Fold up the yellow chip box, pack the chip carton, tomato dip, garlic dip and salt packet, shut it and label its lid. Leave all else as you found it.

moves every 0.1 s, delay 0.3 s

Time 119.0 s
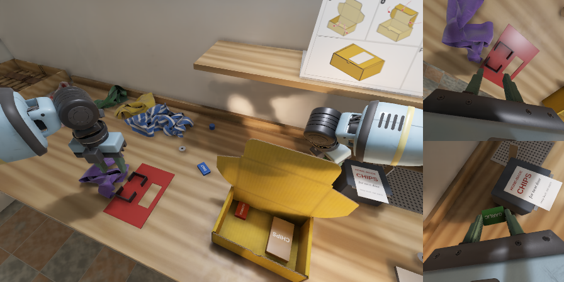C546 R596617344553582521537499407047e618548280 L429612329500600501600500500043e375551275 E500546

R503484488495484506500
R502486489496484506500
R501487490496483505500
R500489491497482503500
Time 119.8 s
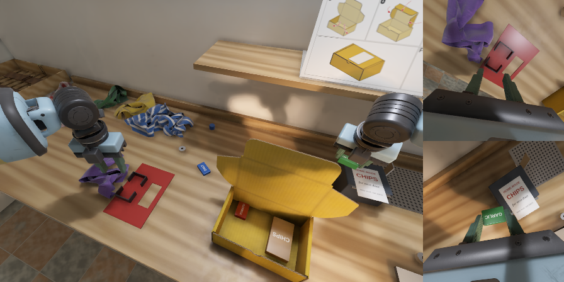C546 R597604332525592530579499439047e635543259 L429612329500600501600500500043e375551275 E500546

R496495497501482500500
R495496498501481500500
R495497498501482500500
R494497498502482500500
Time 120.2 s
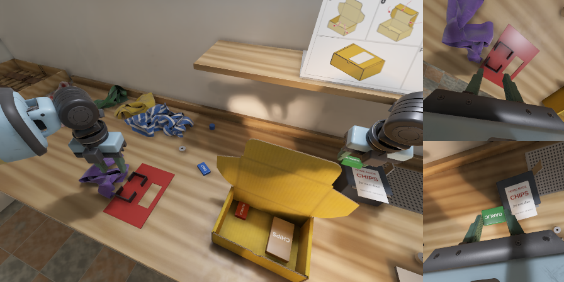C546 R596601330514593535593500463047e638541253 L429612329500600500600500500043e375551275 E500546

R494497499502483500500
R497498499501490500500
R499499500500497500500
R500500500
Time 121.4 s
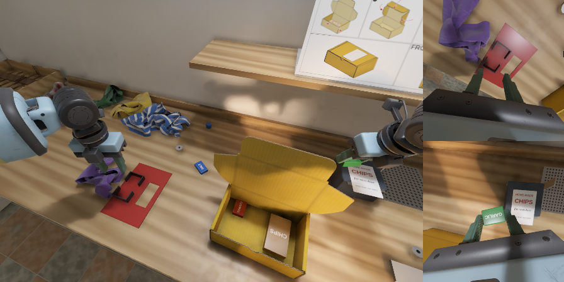C546 R592599329500592540600500500047e640542246 L429612329500600500600500500043e375551273 E500546

B460508435
B464508442
B470506453
B480504468
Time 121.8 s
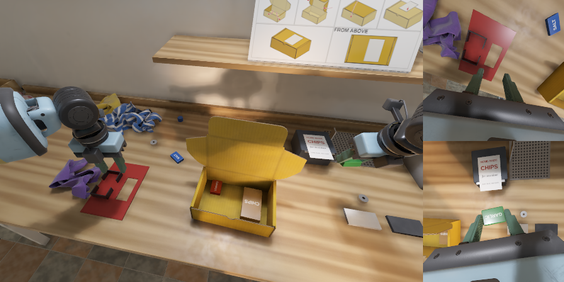C546 R592598329500591541600500500047e640542247 L429612329500600500600500500043e375551275 E500546

B491502484
hold
hold
hold
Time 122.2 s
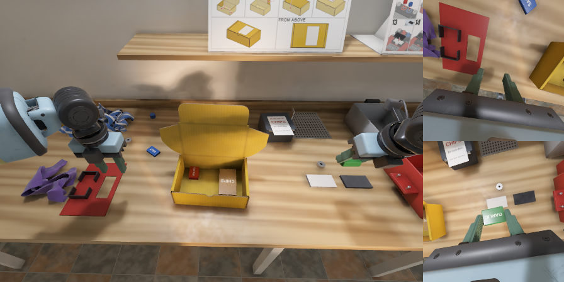C546 R592598329500591541600500500047e641542246 L429612329500600501600500500043e375551276 E500546

hold
hold
hold
hold
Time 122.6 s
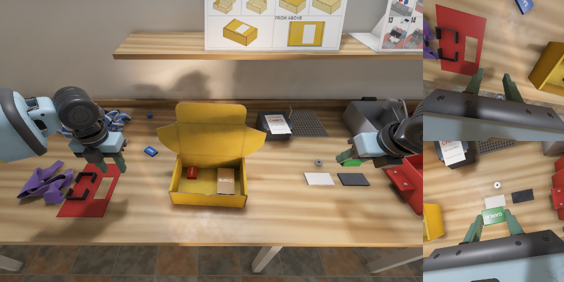C546 R592599329500592540600500500047e641542246 L429612329500600500600500500043e375551274 E500546

R478503501 L496500515502507499533
R455505501499501500500 L493500530504514498500
R446507501 L495501536505515498500
R447507502498500500500e477497541 L499501536505515498500
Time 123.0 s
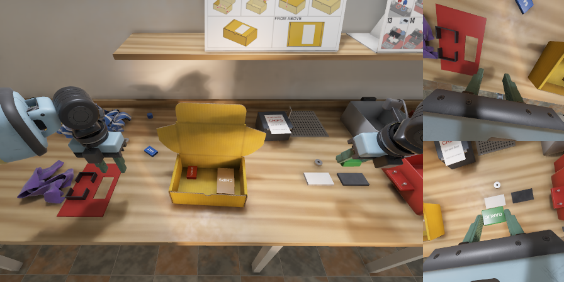C546 R592598329500591540600500500047e641542247 L429612329500600501600500500043e375551275 E500546

R448507501e473497541 L506500534505516499500
R448507500499500501500e469499540 L510500533506516499500
R448506501499501501500 L513500533506516498500
R448507501498501500500 L515502532505516498500
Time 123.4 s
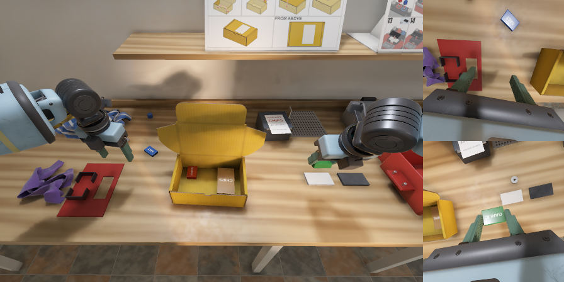C546 R571601329501592539600500499047e633542263 L428612343504600506598498478076e379552278 E500546

R448507501 L517502532505515498500
R448507501499500500500e458502532 L517504532505515498500
R448506501498500501500e455501529 L515514528505514498500
R448506501e455503525 L511525522505511499500
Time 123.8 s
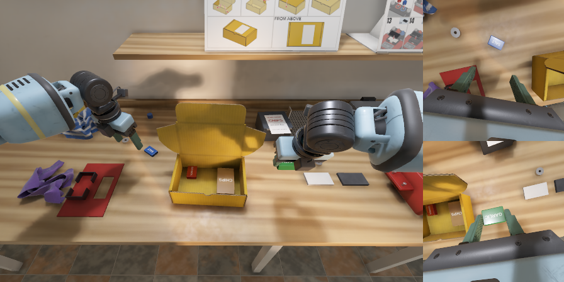C546 R548604330501593536600500498047e618542280 L433612358509599513589498454076e388553286 E500546

R447507500499501500500e452506523 L506536512504506499500
R447506501499501500500e451507519 L502537504
R448506501e451507515 L500525500
R449507501499500501500e451506511
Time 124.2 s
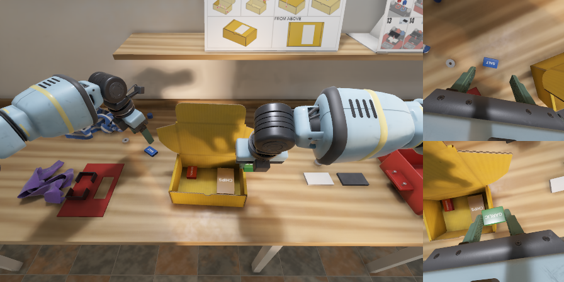C546 R525607331501594534600500497047e598544293 L439618370514598517578500437076e398557292 E500546

R453513500 L500501499
R458518500502501500500
R473529500505501500500
R487537500507500500500
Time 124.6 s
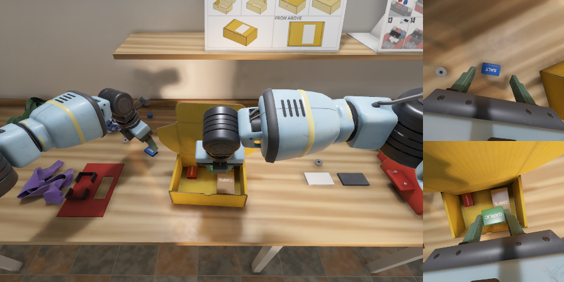C546 R505610331502595533600500496047e576546300 L440628371515597518577500436076e401562292 E500546

R497539500508499500500e492520498
R500536500507499500500e494517497
R500528500504500500500e496514497
R500519499
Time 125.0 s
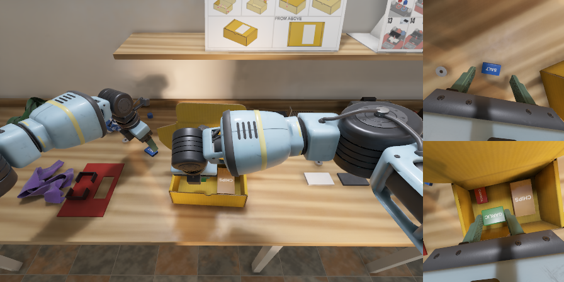C546 R489622331502593537600500495047e563555301 L440629371515597518577500436076e401562292 E500546

R500510499
R501503500
hold
hold
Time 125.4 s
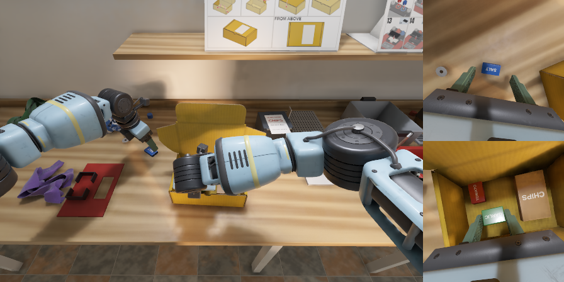C546 R489634331502590543600500495047e560561300 L440628371515597519577500436076e401562292 E500546

hold
hold
hold
L499500500
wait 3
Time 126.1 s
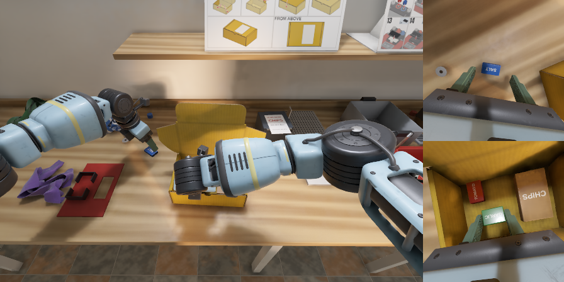C546 R489636331502590543600500495047e560562300 L440629371515597518577500436076e401562292 E500546

R500500500500500500510 L497512500500498500500
L494523500500496500500
L495527500500497500500
R500496500 L498522500e504507500
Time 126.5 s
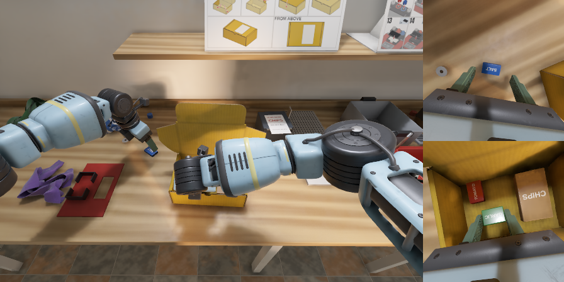C546 R489636331502590543600500495047e560562300 L439629371515597519577500436076e400562292 E500546

R500479500497500500500 L500513500
R501460501493500500500
R505452501491500501500e512471504
R513456499491500501500e517472502
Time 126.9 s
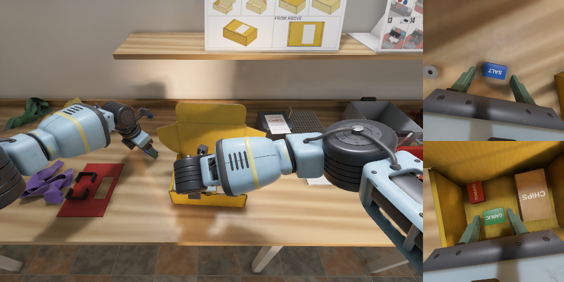C546 R489634331502590543600500495057e560561300 L438639371514597519579500439076e402567291 E500546

R527468498493500500500
R541480498495500500500 L500500500
R549490497497500500500
R550493497498500500500e547492490
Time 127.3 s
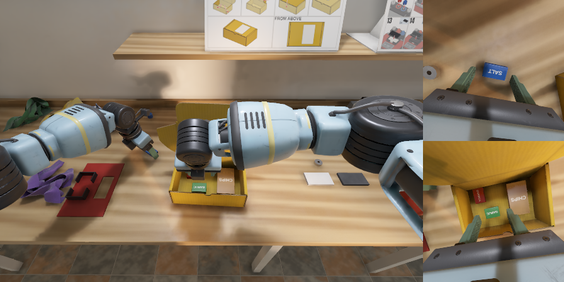C546 R492617331501595533600500495057e566550301 L438640371514597519579500439076e403567291 E500546

R550494497497500500500
R550494497497500499500
R550494496497500499500
R550495496497500500500e542494478
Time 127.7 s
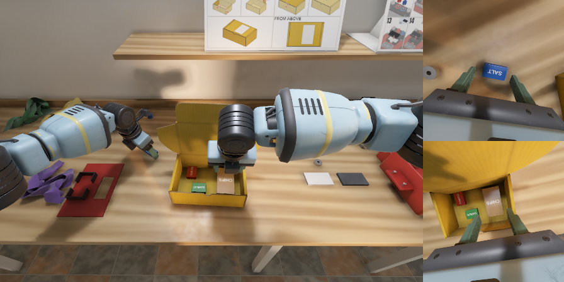C546 R514610330501596527600501496057e585546298 L438640371514597519579500439076e403567291 E500546

R551494498498501500500e541493475
R550493499498501500500e537495474
R548490505e533495474
R546487512500500499500e527494476
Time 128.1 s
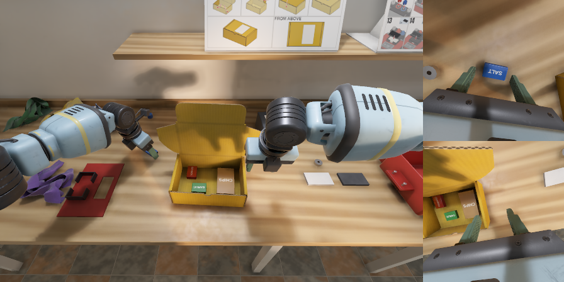C546 R537607328501597523600500496057e605544290 L438640371514597519579500439076e403567291 E500546

R543482519502500499500
R538482521503500499500
R523489514
R508496505501500500500
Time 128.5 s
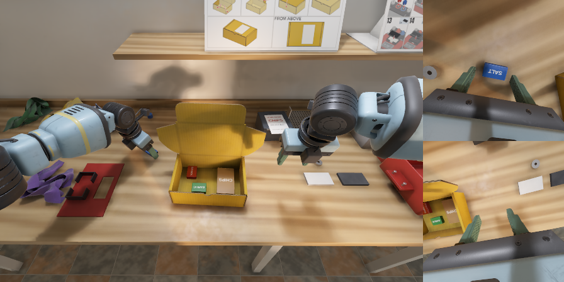C546 R558602331501597523600500495057e620542278 L438640372514597519579500439076e402567292 E500546

R500500501
hold
L500500500
hold
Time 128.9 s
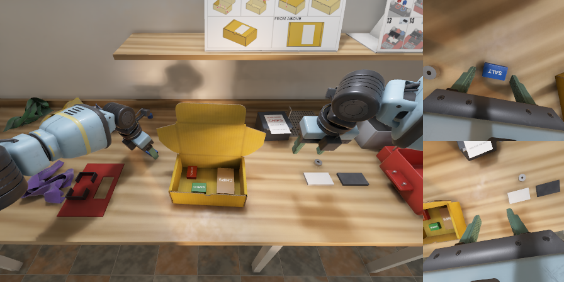C546 R566598336501597526600500495057e625541273 L438640371514597519579500439076e403567291 E500546

L500500500500499500496
hold
L500500500500500500496
hold
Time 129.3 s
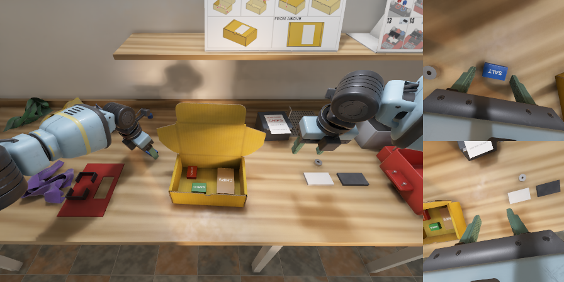C546 R566598336501597526600500495057e625541273 L438640371514597519579500439075e403567292 E500546

L500500500500500500496
hold
L500500500500500500496
hold
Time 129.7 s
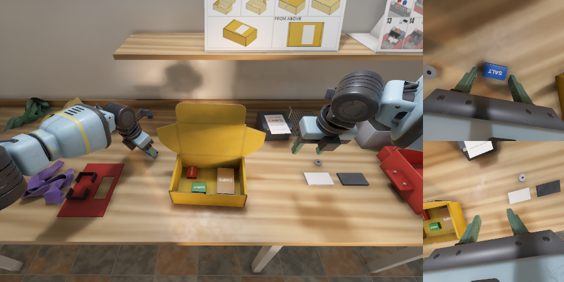C546 R566598336501597526600500495057e625541273 L438640371514597519580500439064e403567291 E500546

L500500500500500500496
hold
L500500500500500500496
hold
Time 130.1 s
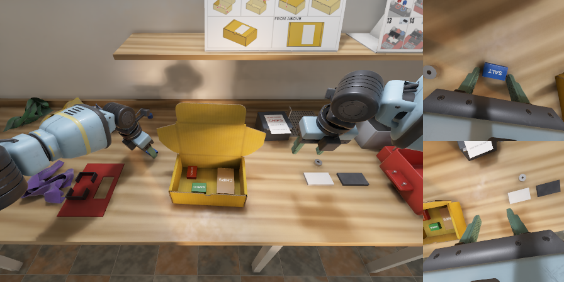C546 R566598336501597526600500495057e625541273 L438640371514597519580500439056e403567291 E500546

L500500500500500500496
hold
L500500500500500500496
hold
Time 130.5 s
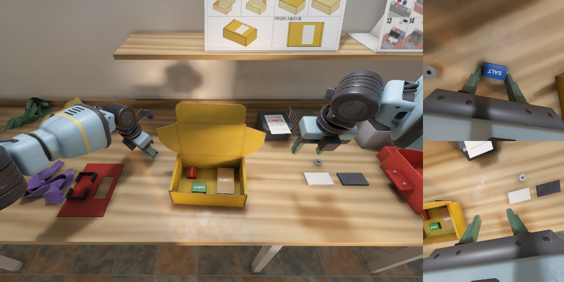C546 R566598336501597526600500495057e625541273 L438640371514597519580500439049e403567292 E500546

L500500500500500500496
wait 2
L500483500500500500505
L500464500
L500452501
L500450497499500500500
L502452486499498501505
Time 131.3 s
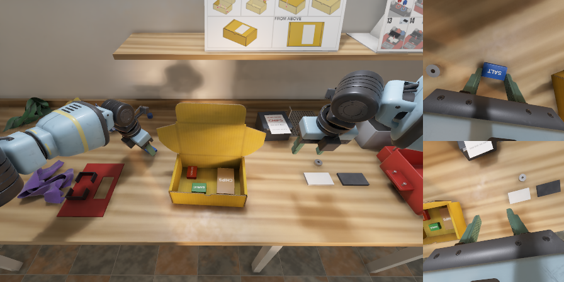C546 R566598336501597526600500495057e625541273 L438634371514597520580500439049e402566291 E500546

L504460473499496501500e475478489
L506471460499494500500e470482484
L507480451499492499500e469488480
L508484447499491499500
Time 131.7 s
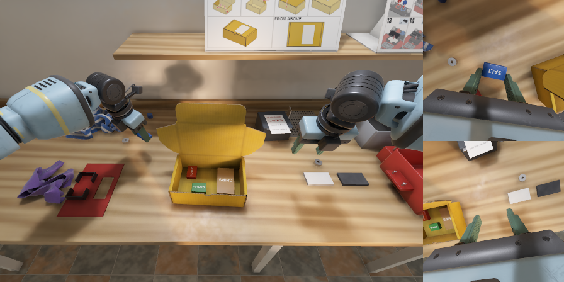C546 R566598336501597526600500495057e625541273 L438614367513597519581501441049e395556290 E500546

L509484447499492500500
L513486449499491500500
L519488454500490500500
L533496470500491500500
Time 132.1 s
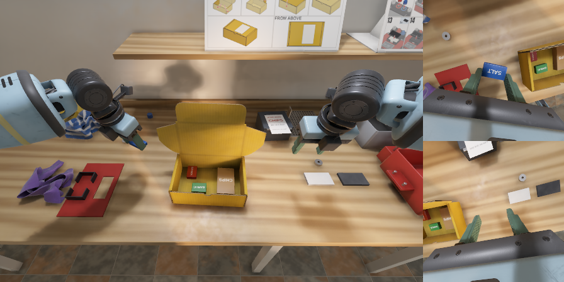C546 R566598336501597526600500495057e625541273 L441605349511597521587500450049e382550282 E500546

L546504489499491499500e527500524
L553510502499491499500e540502532
L554511508500491500500e545505531
L554512508500492500500e548508528
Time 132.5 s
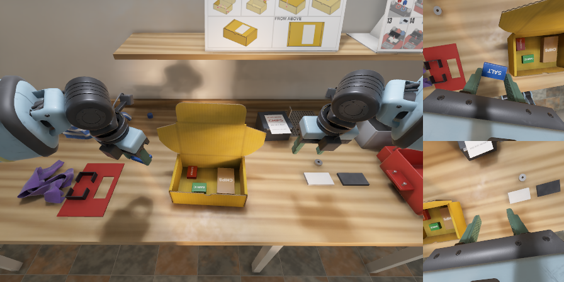C546 R566598336501597526600500495057e625541274 L453600330508597522593501464049e379549279 E500546

L554510509501492499500e550507524
L553511510501492500500e551507520
L553511510501492500500e553507517
L553512509501492500500e554508512
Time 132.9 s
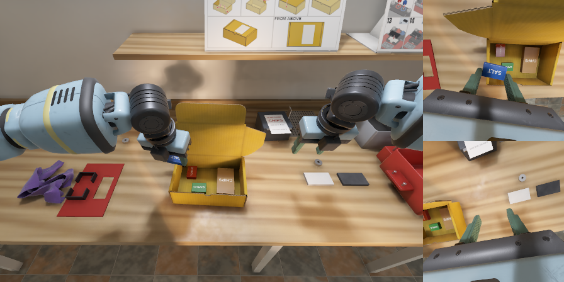C546 R566598336501597526600500495057e625541273 L476605333505597522597500477049e399551293 E500546

L550515509501492499500e553509508
L540523507501494499500
L527534504500496500500
L513539503
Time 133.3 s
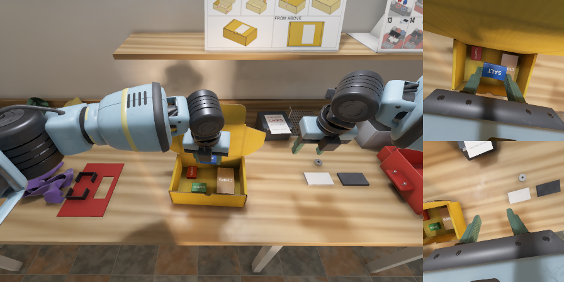C546 R566598336501597526600500495057e625541273 L500611337502597524599501490049e422554300 E500546

L504540502501499499500
R500500500 L500532501
L499521500
L499510499
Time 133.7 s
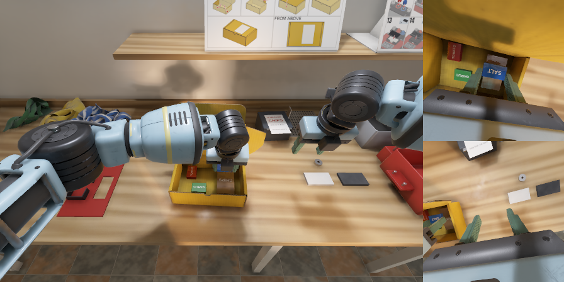C546 R566598336501597526600500495057e625541273 L510625339501597524600501495049e437561300 E500546

hold
L500500500
hold
R499499500500499500500 L500500500500500500510
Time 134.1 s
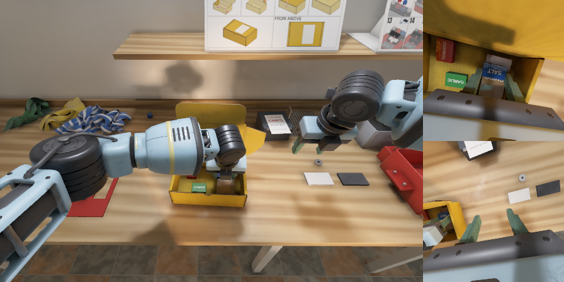C546 R566598336501597526600500495057e625541273 L510633339501597524600500495049e438567299 E500546

R496496499500492500500
R492492498500484500500
R490491497499481500500
R490491497499481500500 L500496500
R490490498500481500500e499494501 L500478501e498485504
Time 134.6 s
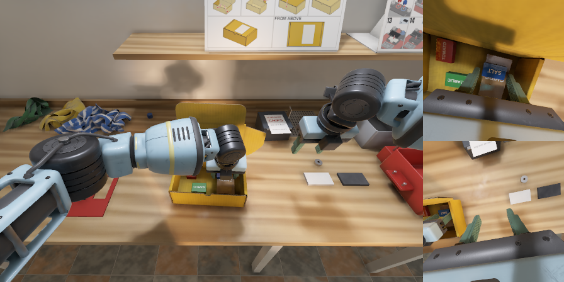C546 R565597336499597526600500504057e625540273 L510633339501597524600500495059e438567299 E500546

R490490498500481500500e499493501 L499458501500501500500e495474506
R490490497500482500500 L492450500500504500500e486473505
R490491497499482500500 L483455499499508500500e477476503
R490491497499481500500 L474465499499513500500
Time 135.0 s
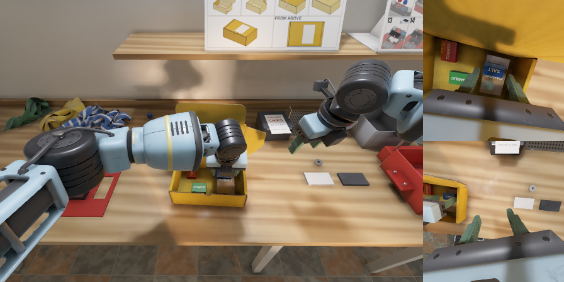C546 R560592335492597524594500533057e625539273 L510626339501597525600500495059e438564299 E500546

R490491498500481500500 L467476499500517500500
R490492498500481500500 L464482499500518500500
R490492499499481500500 L464483499500518500500
R490493501499481500500 L464483499499518500500
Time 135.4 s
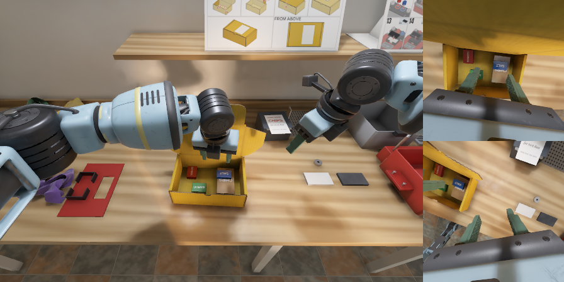C546 R556589333486597520581500558057e624537274 L501609339505597524598500480059e428554301 E500546

R489494502500482500500 L464484499499518501500
R489495504500482500500 L464483499500518501500e465489487
R488496507500481500500 L464484498500518500500e466489485
R487498511500481500500 L464484498500518500500
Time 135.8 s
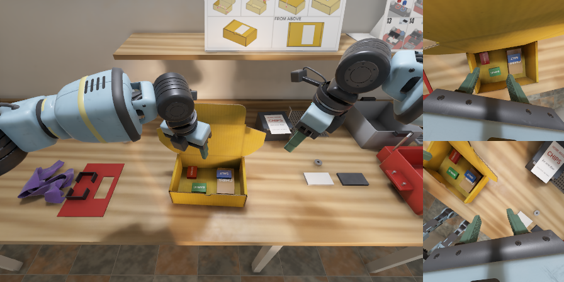C546 R551585333481597515561500579057e622537276 L485601338512597521589500453059e410551297 E500546

R486501515499481500500 L464483498500518500500
R485505521499481500500 L464484498499518500500
R484506526500481500500e473501520 L464484499499518500500
R483507528501481500500 L466484500500518500500
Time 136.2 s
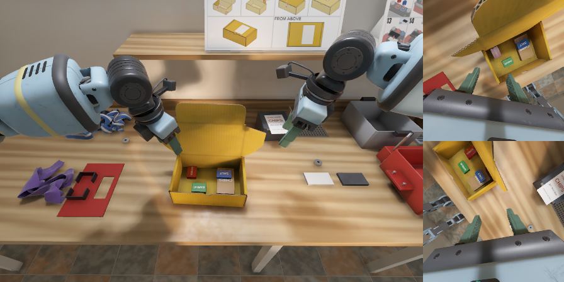C546 R546584337477597509536500593057e617537281 L469594337517597518572500431059e394546291 E500546

R484507526501483500500 L469486500500518500500
R491505516500490500500 L477489504500518500500
L487494510500518501500
L499498515500518501500
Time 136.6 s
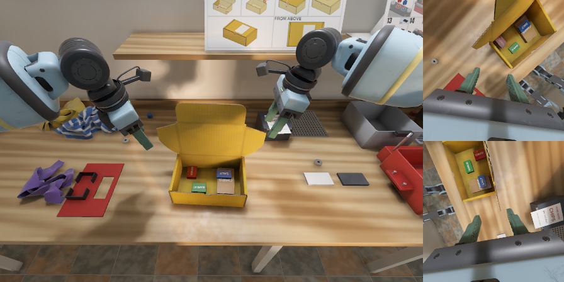C546 R539586348476597502507500600057e605538289 L454586337521597513550500414059e383545283 E500546

R501500500501500500500 L508502519500518500500
L514505523500518500500e524499518
L517507525500518500500e530498521
L519507526500518500500
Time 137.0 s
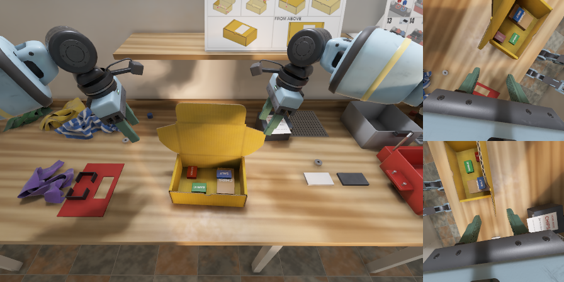C546 R537587351476597500502500600057e600539293 L450584342524597506525500403059e383544283 E500546

L518507523500516500500
L511504514501510500500
hold
hold
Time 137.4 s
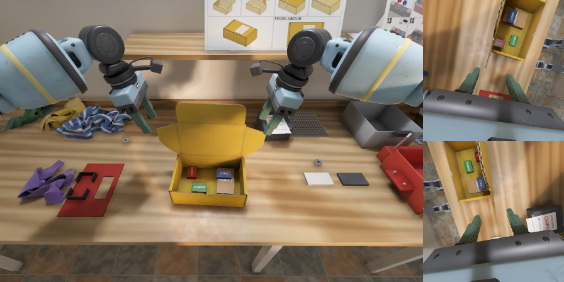C546 R537587351476597501501500600057e600539292 L457587353525597499497499400059e396544291 E500546

L499500500
hold
hold
R500500501
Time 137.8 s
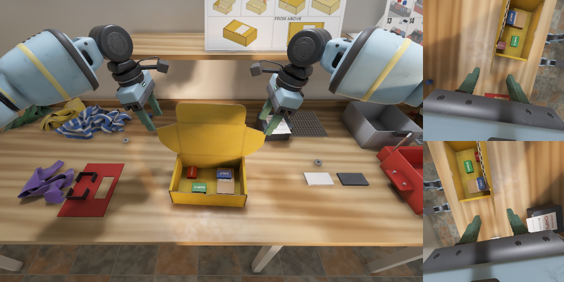C546 R537587351476597501501500600057e601539292 L459588355524597498492500400059e401545294 E500546

R500500501 L501500501
R500500501
hold
hold
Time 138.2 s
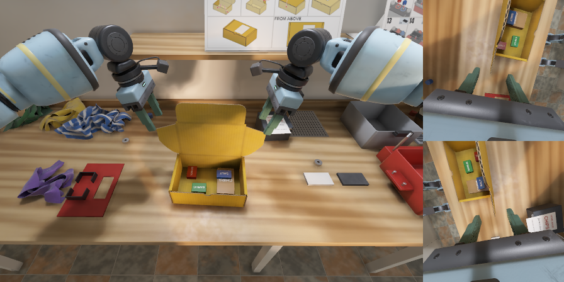C546 R537587351476597501501500600057e600539292 L459588355524597498492500400059e401545294 E500546

hold
R497510499 L502510499500500500497
R494521499 L504521499
R493526499 L506526499
R494522499 L506523499
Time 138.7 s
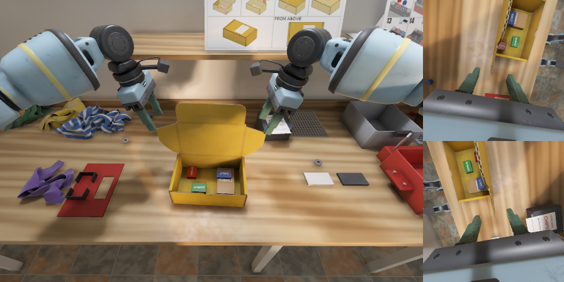C546 R537587352476597501501500600057e600540292 L459588355524597498492500400059e401545294 E500546

R497514499 L503514499
L501504499
hold
hold
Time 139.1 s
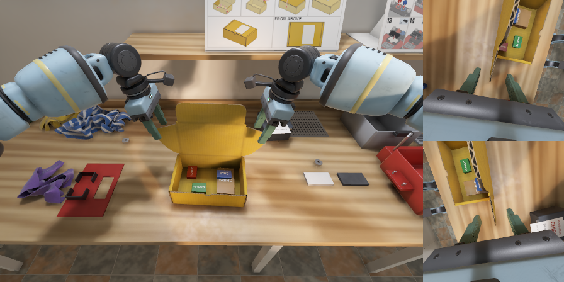C546 R535597351476597501501500600057e599544293 L461597355524597498492500400056e402550294 E500546

hold
hold
R500500500500500500460 L500500500500500500460
R500500500500500500460 L500500500500500500460
R500500500500500500460 L500500500500500500460
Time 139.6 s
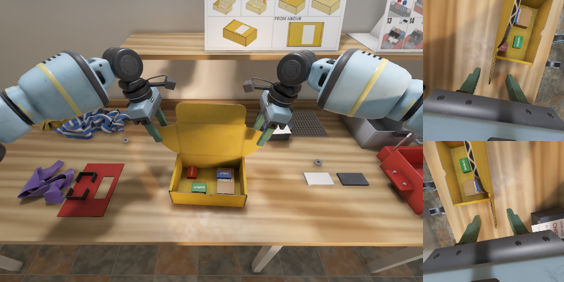C546 R534598351476597501501500600057e599545293 L462599355524597498492500400056e402551294 E500546

R500500500500500500460 L500500500500500500465
hold
hold
hold
